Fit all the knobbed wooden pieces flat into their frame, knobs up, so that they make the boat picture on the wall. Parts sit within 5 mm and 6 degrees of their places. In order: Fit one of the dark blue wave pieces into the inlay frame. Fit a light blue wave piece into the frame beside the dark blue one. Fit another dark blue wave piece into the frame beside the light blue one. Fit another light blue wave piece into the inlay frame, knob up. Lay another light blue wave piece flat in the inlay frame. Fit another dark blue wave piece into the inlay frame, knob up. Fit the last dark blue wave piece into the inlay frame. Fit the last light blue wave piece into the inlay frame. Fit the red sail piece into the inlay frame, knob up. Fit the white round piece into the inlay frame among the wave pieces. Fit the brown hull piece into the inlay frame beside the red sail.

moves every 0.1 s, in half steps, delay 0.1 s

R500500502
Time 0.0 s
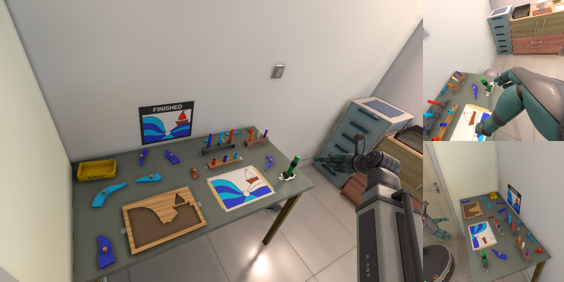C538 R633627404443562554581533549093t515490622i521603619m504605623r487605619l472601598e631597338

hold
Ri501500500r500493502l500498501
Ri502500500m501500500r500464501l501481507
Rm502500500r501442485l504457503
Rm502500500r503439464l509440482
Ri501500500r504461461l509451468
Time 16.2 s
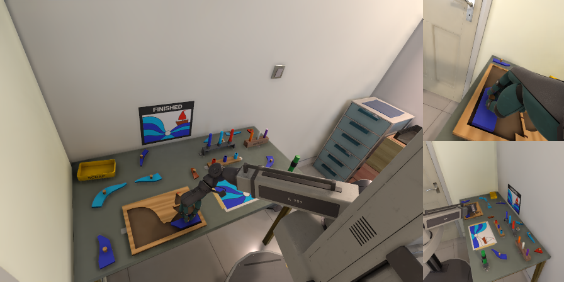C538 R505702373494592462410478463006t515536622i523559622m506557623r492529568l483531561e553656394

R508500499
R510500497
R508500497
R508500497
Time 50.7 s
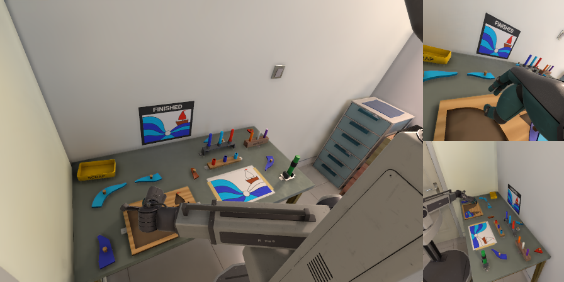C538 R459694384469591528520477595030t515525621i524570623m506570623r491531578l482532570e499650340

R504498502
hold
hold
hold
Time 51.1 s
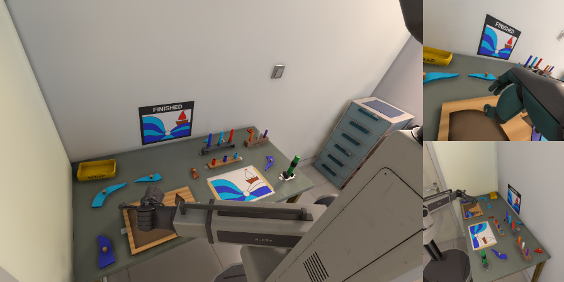C538 R458694384469591529520477595030t515525621i524570623m506570623r491531578l482532570e496650341

hold
hold
hold
R496498504500494500500
R487498507500488500500
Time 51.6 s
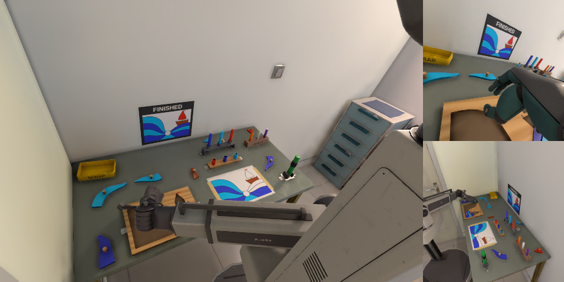C538 R458694385470591528520477595030t515525621i524570623m506570623r491531578l482532570e496650341

R477498510500478500500
R467498513500468502500
R460498517498462502500
R458500518498462500500
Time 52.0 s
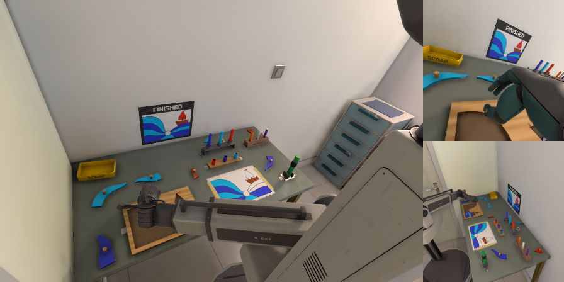C538 R453694386466591524505477597030t515525621i524570623m506570623r491531578l482532570e497650344

R456500516500460500500
R456498516500460502500
R458498518500460502500
R458500518498460502500
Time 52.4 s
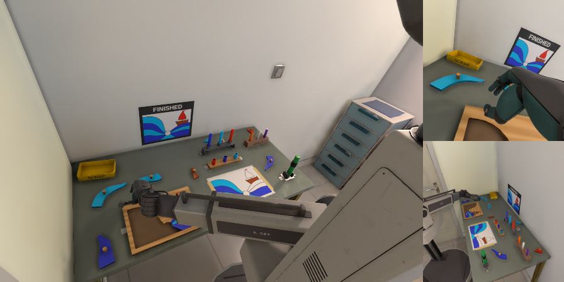C538 R443694389461591513477477595030t515525621i524570623m506570623r491531578l482532570e497650352

R456500516498460502500
R456498516498460502500
R456498516498460502500
R456498518500460502500
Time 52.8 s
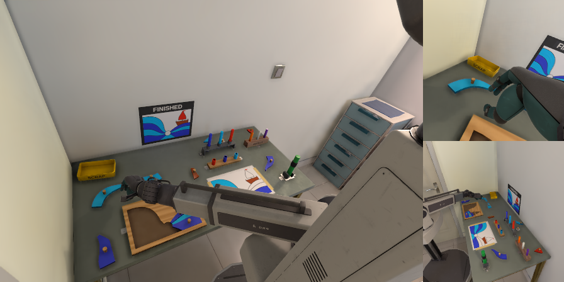C538 R434694391459591500451478584030t515525621i524570623m506570623r491531578l482532570e495650362

R456498518500460502500
R454498518498460502500
R454498518498460502500
R454498516498460502500
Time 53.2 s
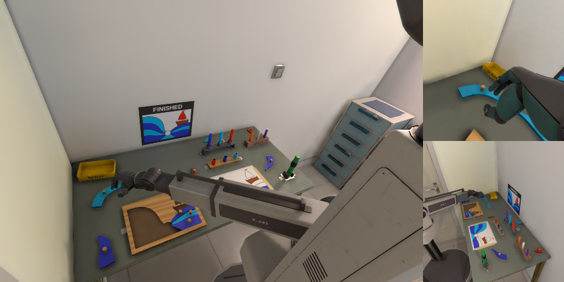C538 R424694394460591489430478567030t515525621i524570623m506570623r491531578l482532570e489651375

R456498516498460502500
R456498516498462502500
R467502513500468502500
R477508508500478502500
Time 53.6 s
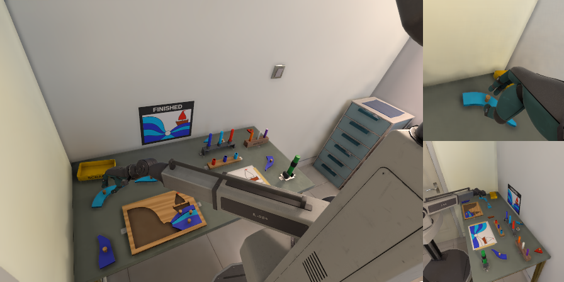C538 R415694397465591478414478546030t515525621i524570623m506570623r491531578l482532570e481651388

R490510505
R498508504498496500500
hold
hold
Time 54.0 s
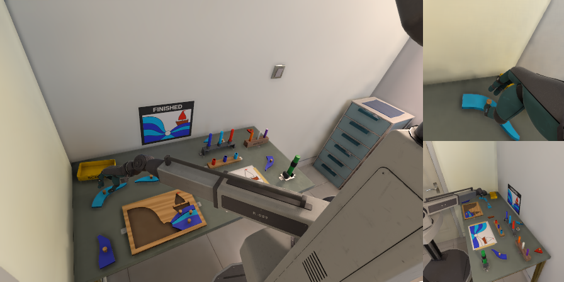C538 R412696398467591474410477537030t515525621i524570623m506570623r491531578l482532570e477653393

hold
R494510503t500502501i500493500m500496500
R487520507t500504501i500492500m500495500
R485526507i500492499m500495500
